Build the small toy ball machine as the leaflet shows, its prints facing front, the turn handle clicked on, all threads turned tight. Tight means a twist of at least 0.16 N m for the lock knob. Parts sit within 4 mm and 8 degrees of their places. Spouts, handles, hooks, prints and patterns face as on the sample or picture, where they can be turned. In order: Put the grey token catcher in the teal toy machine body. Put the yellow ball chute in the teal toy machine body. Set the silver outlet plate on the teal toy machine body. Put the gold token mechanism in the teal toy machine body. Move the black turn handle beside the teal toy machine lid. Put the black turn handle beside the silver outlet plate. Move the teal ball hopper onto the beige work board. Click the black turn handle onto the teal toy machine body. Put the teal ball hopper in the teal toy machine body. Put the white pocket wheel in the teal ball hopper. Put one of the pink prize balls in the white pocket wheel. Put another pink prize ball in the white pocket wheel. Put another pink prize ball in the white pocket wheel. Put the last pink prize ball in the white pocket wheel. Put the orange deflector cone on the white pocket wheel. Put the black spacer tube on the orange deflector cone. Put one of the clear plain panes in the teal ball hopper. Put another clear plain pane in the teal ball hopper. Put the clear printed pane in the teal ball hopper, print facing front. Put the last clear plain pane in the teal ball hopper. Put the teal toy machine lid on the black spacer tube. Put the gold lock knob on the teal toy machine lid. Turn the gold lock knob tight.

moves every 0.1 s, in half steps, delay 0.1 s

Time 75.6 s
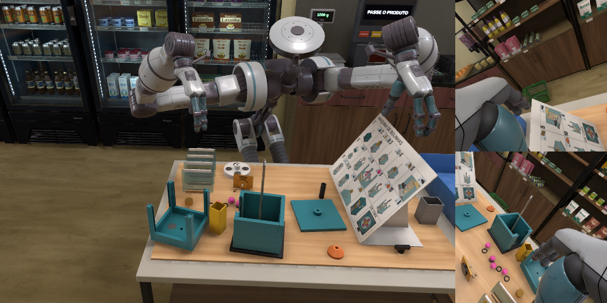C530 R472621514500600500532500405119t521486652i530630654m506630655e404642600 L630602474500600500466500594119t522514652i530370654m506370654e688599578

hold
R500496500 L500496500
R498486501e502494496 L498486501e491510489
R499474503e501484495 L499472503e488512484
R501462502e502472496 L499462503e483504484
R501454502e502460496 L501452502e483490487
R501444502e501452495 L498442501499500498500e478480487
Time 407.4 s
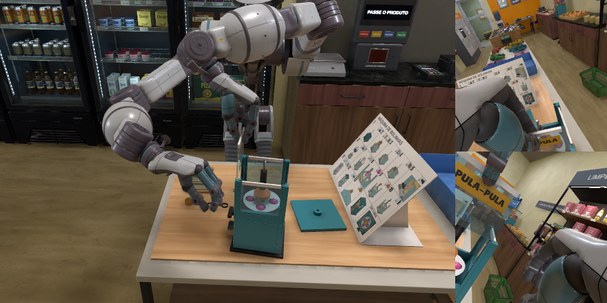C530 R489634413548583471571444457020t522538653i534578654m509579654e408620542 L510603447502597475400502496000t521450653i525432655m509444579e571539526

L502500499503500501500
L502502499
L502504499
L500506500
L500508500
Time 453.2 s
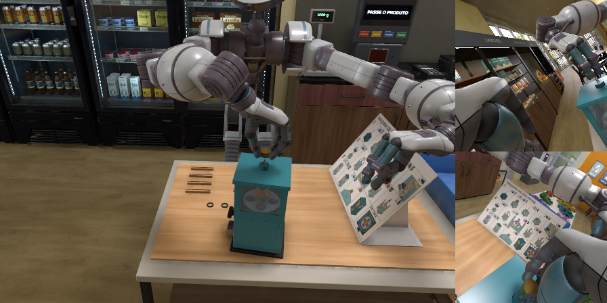C530 R526613442501600504598498517017t521538653i534576654m507573654e440580522 L586610407447583482578556528002t522458654i524425655m509446593e641594530

hold
R500502500
R499504498502500499500
R499506498503500498500
R497506499502500496500 L500500500
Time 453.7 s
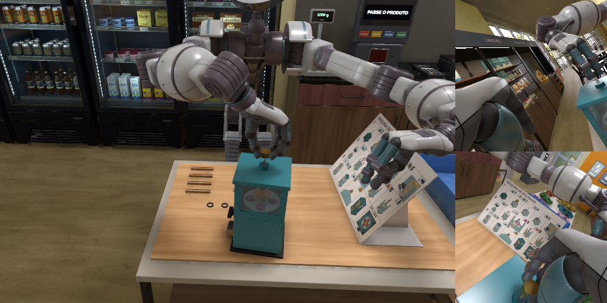C530 R526613442501600504599498517016t519537653i535575654m507573654e440581522 L586610408447583482578556528002t522458654i524425655m509446593e641594530

R498506501
R498508501502500499500
R501508502
R503510501
R500510500t505536486
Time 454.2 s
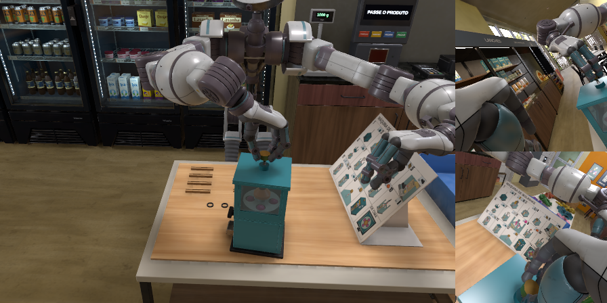C530 R526615443503600506598496517016t519537653i535575654m507573654e440583522 L586610408447583482578556528002t522458654i524425655m509446593e641594530

R500512500
R500510500
R500508500
R500506500
hold
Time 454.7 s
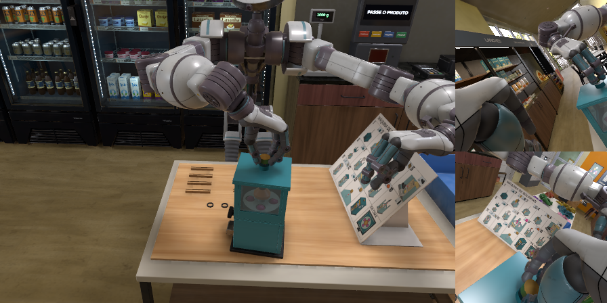C530 R526618443503600506598496517016t519537653i535575655m507573654e440584522 L586610408447583482578556528002t522458654i524425655m509446593e641594530

R499502498
hold
hold
R497502499500514500500
R497502499500532500500t506535486i496481492m500482491
R497502499500548500500e437494524
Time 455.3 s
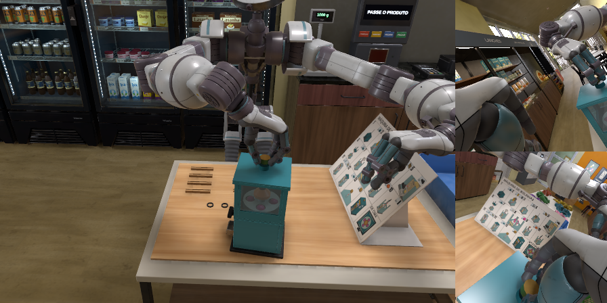C530 R526618443503600506599496511016t520538653i535575655m508573654e438584522 L586610408447583482578556528002t522458654i524425655m509446593e641594530

R497502499499556498500
R497502502499552498500
R497502502499542498500
R498502501502524499500e473488514
R499502503500510500500
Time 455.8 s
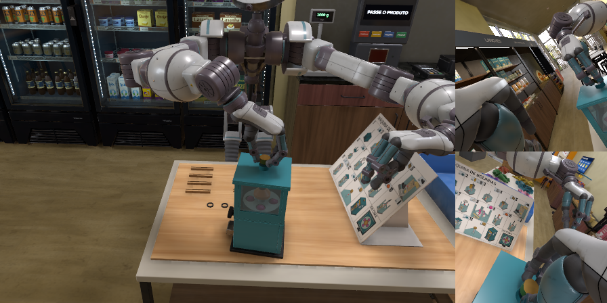C530 R526618442505600504595496470016t521538653i535576654m509573654e424582528 L586610408447583482578556528002t522458654i524425655m509446593e641594530

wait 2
Rt503527491i496484494m500487494
Rt501509498i499495498m500495498
Rt500499500i501500500m499500500
Ri501500500m499500500
Ri500501500m500501500
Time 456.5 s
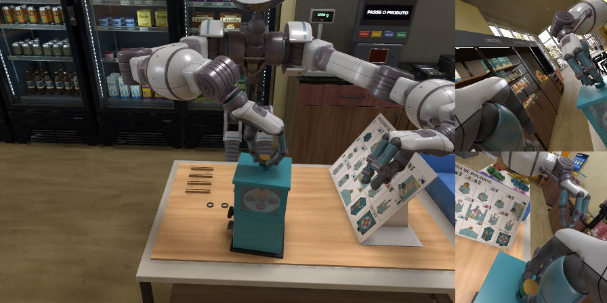C530 R526618442505600503595496468020t521536653i535577655m508574654e423581529 L586610408447583482578556528002t522458654i524425655m509446593e641594530

Rt500500499
Rt500497500i499502500m500502500
Rt500494500i499506500m500508500
R500502500t500493500i499509499m501512499
Rt500496500m501512499
Rt500499500i499503500m501505500
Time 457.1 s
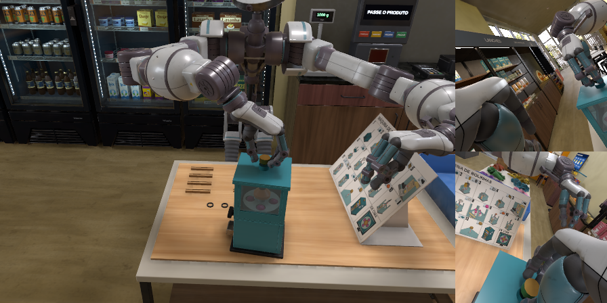C530 R525618443505600504595496468032t521530653i534584655m508582654e423581529 L586610408447583482578556528002t522458654i524425655m509446593e641594530

Rm500500501
hold
Ri500499500
R503500501m500499500
R510498501496500505500
R517496501493500511500
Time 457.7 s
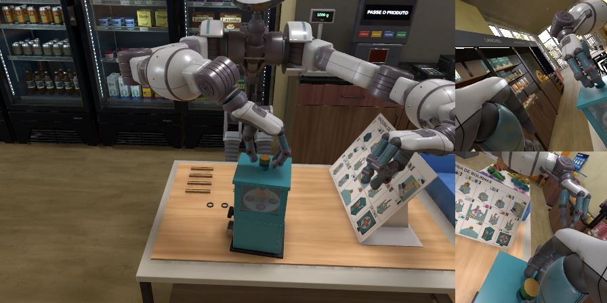C530 R526618443505600504595496468037t521529653i533586655m509587654e423581529 L586610408447583482578556528002t522458654i524425655m509446593e641594530

R525496510
R531498521498500504500
R535500519t501503500
R539498507t501506500
R542500488
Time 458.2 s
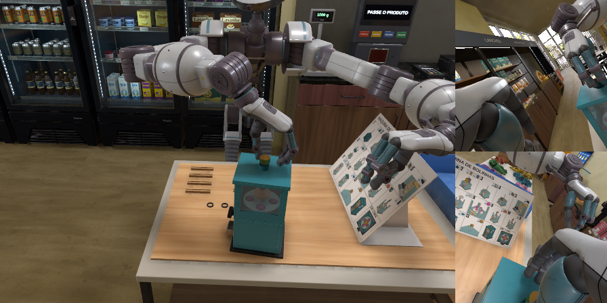C530 R532618446500600500595500468041t522525654i534586654m509586654e427578527 L585610408447583482578556527002t522458654i524425655m509446593e641594530

R538500474t499507499e538494486
R526502466
R507500461t496503499
R490504464t498500500
R477500470t499498500
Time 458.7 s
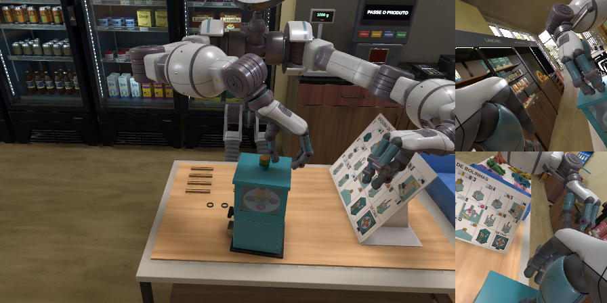C530 R539618439500600501595500468032t522534653i534586654m509586654e436578523 L586610408447583482578556528002t522458654i524425655m509446593e641594530

R466500483t499496501
R460500496t499494501
R458500512t500493501e463498513
R463500525t502493501e457496517
R475500536t503494501e456496520
